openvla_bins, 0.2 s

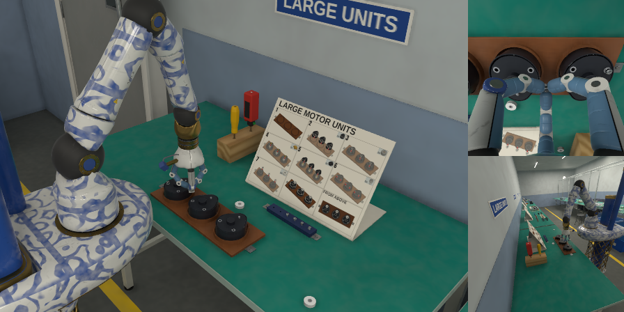R -133 97 1386, -2 86 51, -22 -50 84, 7, tips 0 -11 132, 10 5 133, -10 6 133. Base. Camera 871, 1 -86 -51

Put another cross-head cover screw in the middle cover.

130 131 126 128 128 128 10 128 128 128 128 128 128 128 128 128 128 128 128
